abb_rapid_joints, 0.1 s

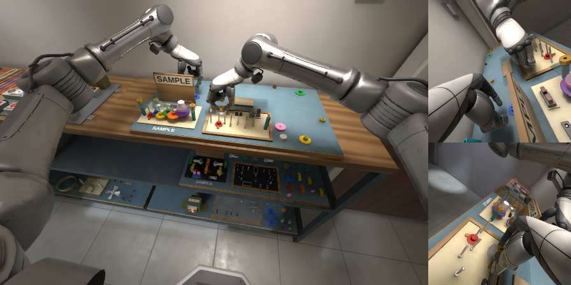R joints 81 32 -62 88 97 -65 -20, 658 70 909, 0 -2 -100, 2 100 -2, 4, tips 17 37 122, 18 66 123, 7 47 74, -10 44 65. L joints 76 47 -51 68 105 -76 -42, 771 206 933, 0 0 -100, -26 97 0, 12, tips 15 -31 134, 16 -71 135, 7 -47 80, -11 -43 71. Torso joints 600. Base. Camera 136 13 1297, 67 11 -74, 16 -99 0
T_ROB_R: MoveAbsJ [80.9,31.7,-61.8,87.9,96.9,-64.9,-20.1], vmax, fine, tool0;
T_ROB_R: g_MoveTo 3.7;
T_ROB_R: Set_thumb [17.4,36.7,122.2];
T_ROB_R: Set_index [18.4,66.3,123.2];
T_ROB_R: Set_middle [7.2,46.9,73.6];
T_ROB_R: Set_ring [-10.5,43.6,65.4];
T_ROB_L: MoveAbsJ [75.7,47.4,-51.2,67.6,105.0,-76.2,-42.0], vmax, fine, tool0;
T_ROB_L: g_MoveTo 11.8;
T_ROB_L: Set_thumb [15.4,-31.0,134.0];
T_ROB_L: Set_index [16.2,-70.6,135.4];
T_ROB_L: Set_middle [7.2,-47.3,80.3];
T_ROB_L: Set_ring [-10.5,-43.4,70.8];
Set_torso [599.8];
Set_base [0.0,0.0,0.0];

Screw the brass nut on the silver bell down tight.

T_ROB_R: MoveAbsJ [79.6,35.1,-66.2,100.1,74.7,-59.9,19.6], vmax, fine, tool0;
T_ROB_R: g_MoveTo 0.0;
T_ROB_R: Set_thumb [18.4,45.8,119.2];
T_ROB_R: Set_index [19.5,58.9,120.2];
T_ROB_R: Set_middle [7.2,46.9,71.0];
T_ROB_R: Set_ring [-10.5,44.1,62.8];
T_ROB_L: MoveAbsJ [75.9,47.4,-51.1,67.5,105.1,-76.4,-42.0], vmax, fine, tool0;
T_ROB_L: g_MoveTo 12.0;
T_ROB_L: Set_thumb [15.2,-30.9,134.0];
T_ROB_L: Set_index [16.0,-70.4,135.3];
T_ROB_L: Set_middle [7.1,-47.4,80.0];
T_ROB_L: Set_ring [-10.6,-43.5,70.7];
Set_torso [597.4];
Set_base [0.0,-0.1,0.0];
